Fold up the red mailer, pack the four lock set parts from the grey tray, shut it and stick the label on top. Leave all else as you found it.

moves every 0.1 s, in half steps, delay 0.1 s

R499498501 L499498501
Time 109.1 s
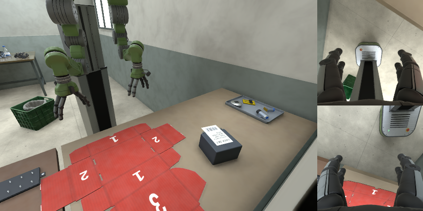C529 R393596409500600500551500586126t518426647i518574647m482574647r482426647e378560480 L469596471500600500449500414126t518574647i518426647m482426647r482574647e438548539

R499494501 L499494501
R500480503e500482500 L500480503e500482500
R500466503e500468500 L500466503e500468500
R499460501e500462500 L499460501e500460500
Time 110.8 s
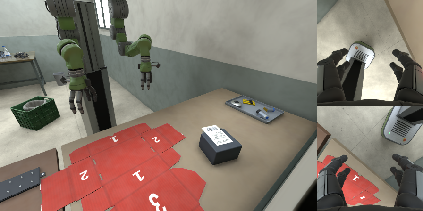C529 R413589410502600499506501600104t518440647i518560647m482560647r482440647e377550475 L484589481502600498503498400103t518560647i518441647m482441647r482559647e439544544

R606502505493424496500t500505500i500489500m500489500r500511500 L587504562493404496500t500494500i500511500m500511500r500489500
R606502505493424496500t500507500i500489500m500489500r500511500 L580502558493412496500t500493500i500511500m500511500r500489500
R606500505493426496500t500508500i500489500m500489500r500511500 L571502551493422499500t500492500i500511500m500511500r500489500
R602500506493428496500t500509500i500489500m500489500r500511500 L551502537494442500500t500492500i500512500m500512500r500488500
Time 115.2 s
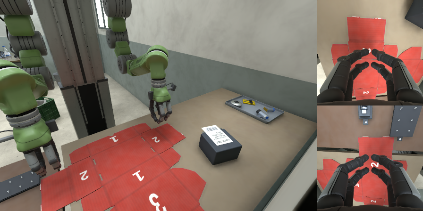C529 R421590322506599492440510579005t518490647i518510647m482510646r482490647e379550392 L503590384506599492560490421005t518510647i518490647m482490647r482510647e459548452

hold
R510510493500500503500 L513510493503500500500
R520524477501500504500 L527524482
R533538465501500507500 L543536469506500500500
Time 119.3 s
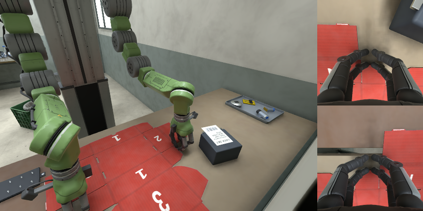C529 R442616308493600494441500581005t518490647i518510647m482510646r482490647e398547372 L526615370507600505559500419005t518510647i518490647m482490647r482510646e476545429

R514470514503500497500m500503502 L496472501499500504500
R516460516506500494500 L484460493496500507500m500498500r500502500
R523452520506500492500 L476452484496500507500
R535452530506500492500m500503501 L462450476494500508500m500498500r500503500
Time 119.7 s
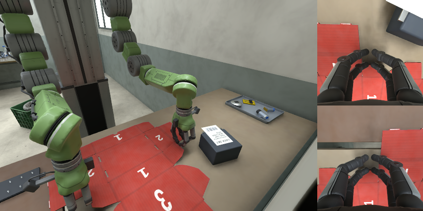C529 R444609310495600496441501581005t518490647i518510647m482510647r482489647e398546373 L526609370505600503559499419005t518510647i518490647m482489647r482509646e477544430

R547458538509500492500m500503501 L449458469493500510500
R556474545509500492500 L442474462494500511500r500503501
R561492547507500493500m500504501 L439492459496500510500
R562510548509500494500r500500501 L438508457497500508500m500497502
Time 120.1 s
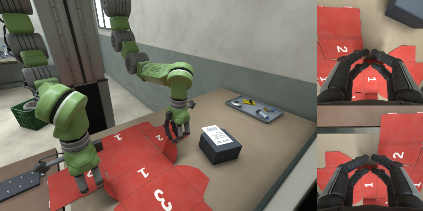C529 R455599318502600499441502581005t518490647i518510647m482510646r482488646e402543374 L515599362499600498559499419005t518510647i518490647m482490645r482510646e474542427

R559526545509500494500m500504502 L439522459497500508500
R551542543507500496500 L445540464497500508500r500503502
R542554537506500494500 L452552469496500507500m500497503
R537548528504500493500r500501500 L462548476494500506500m500499502r500501501
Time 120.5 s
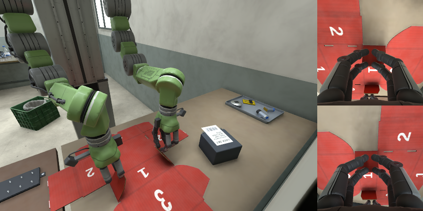C529 R467606326506600505441500581005t518490647i518510647m482513648r482488647e405545375 L504606354493600496559500419005t518510647i518490647m482487647r482512647e472543425

R525540523504500493500 L470540484494500506500r500499500
R511538517503500494500m500499500 L479538493496500504500m500502500
R506534511501500496500 L487532496497500503500m500502499r500498499
R503520506m500499500 L494520500
